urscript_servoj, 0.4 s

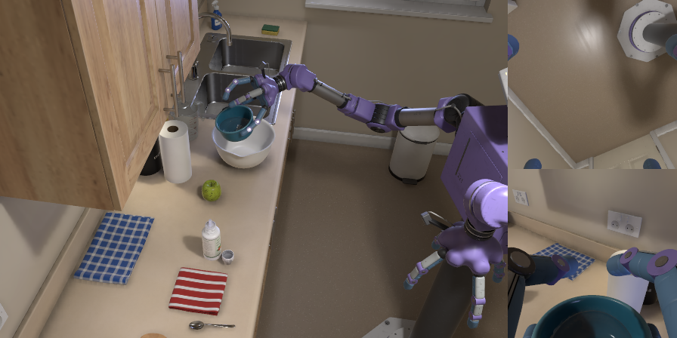R joints 33 45 88 90 -56 123, 806 -461 339, 91 36 -20, 13 -71 -69, 119, tips 0 -35 179, 35 0 179, 2 104 181, -105 -2 180. L joints 24 135 129 -72 103 -95, 329 363 384, 0 0 -100, 0 -100 0, 195, tips 0 110 179, 110 0 179, 0 -110 179, -110 0 179. Camera 888 1013 1376, -8 -73 -67, -99 10 2
servoj([0.5757, 0.7865, 1.5337, 1.5750, -0.9823, 2.1481]) # right
rq_move(99) # right
set_thumb([0.000, -0.035, 0.179]) # right
set_index([0.035, 0.000, 0.179]) # right
set_middle([0.002, 0.104, 0.181]) # right
set_ring([-0.105, -0.002, 0.180]) # right
servoj([0.4212, 2.3526, 2.2493, -1.2645, 1.7905, -1.6655]) # left
rq_move(0) # left
set_thumb([0.000, 0.110, 0.179]) # left
set_index([0.110, 0.000, 0.179]) # left
set_middle([0.000, -0.110, 0.179]) # left
set_ring([-0.110, 0.000, 0.179]) # left

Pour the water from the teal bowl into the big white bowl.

servoj([0.6214, 0.8974, 1.3755, 1.7810, -0.9995, 1.9958]) # right
rq_move(119) # right
set_index([0.034, 0.000, 0.179]) # right
set_middle([-0.002, 0.092, 0.184]) # right
set_ring([-0.091, 0.001, 0.184]) # right
servoj([0.4211, 2.3533, 2.2496, -1.2654, 1.7914, -1.6660]) # left
